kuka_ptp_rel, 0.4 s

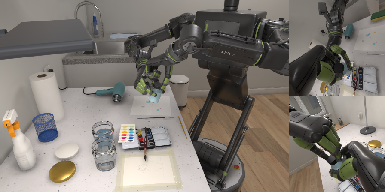R joints 58 48 -67 110 50 -27 86, 526 -34 223, 4 86 -51, 100 1 9, 20, tips 16 21 124, 16 66 125, 6 46 62, -10 43 56, -22 42 51. L joints 86 21 -76 76 110 -66 -48, 520 -37 257, 9 -13 -99, 12 99 -12, 16, tips 15 -24 124, 15 -66 125, 7 -44 71, -10 -40 63, -21 -39 57. Torso joints 400. Camera 1053 384 565, -65 -60 -47, -67 74 -2

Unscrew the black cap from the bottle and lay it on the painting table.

R: PTP_REL {A1 -3.11, A2 -0.96, A3 3.31, A4 1.59, A5 -6.69, A6 -3.17, A7 5.05}
R: GRIP(5.1)
L: PTP_REL {A1 1.36, A2 1.42, A3 -2.57, A4 2.34, A5 -0.23, A6 3.97, A7 5.06}
L: GRIP(0.9)
L: SET_middle({middle_x 0.1, middle_y -0.2, middle_z -4.1})
L: SET_ring({ring_x 0.2, ring_y 0.2, ring_z -3.1})
L: SET_little({little_x -0.3, little_y -0.1, little_z -2.5})
